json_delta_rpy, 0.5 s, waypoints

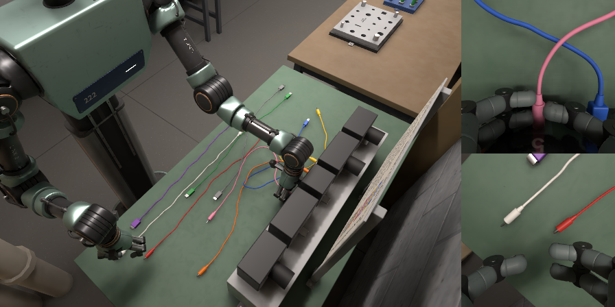R 331 -281 87, 0 0 -100, 64 76 0, 21, tips 0 -20 130, 12 18 130, -12 19 131. L 603 194 29, 3 -3 -100, 10 99 -2, 6, tips 0 13 128, 12 -9 131, -12 -11 131. Base. Camera 734 -297 954, -35 45 -82, 81 59 -2

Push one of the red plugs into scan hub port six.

{"right": {"position": {"x": 0.0, "y": 1.0, "z": 0.3}, "rotation": {"roll": 0.2, "pitch": 0.0, "yaw": 0.0}, "thumb": {"thumb_x": 0.0, "thumb_y": -0.4, "thumb_z": 0.4}, "index": {"index_x": 0.0, "index_y": 0.1, "index_z": -0.2}, "middle": {"middle_x": 0.0, "middle_y": -0.1, "middle_z": 0.1}}, "left": {"position": {"x": -30.4, "y": 2.4, "z": 23.8}, "rotation": {"roll": -0.4, "pitch": 0.0, "yaw": 8.4}, "grip": 0.16, "thumb": {"thumb_x": 0.0, "thumb_y": 6.6, "thumb_z": 1.5}, "index": {"index_x": 0.0, "index_y": -9.1, "index_z": -0.1}, "middle": {"middle_x": 0.0, "middle_y": -7.1, "middle_z": -0.6}}, "base": {"forward": 0.0, "left": 0.5, "turn_left": 0.0}}
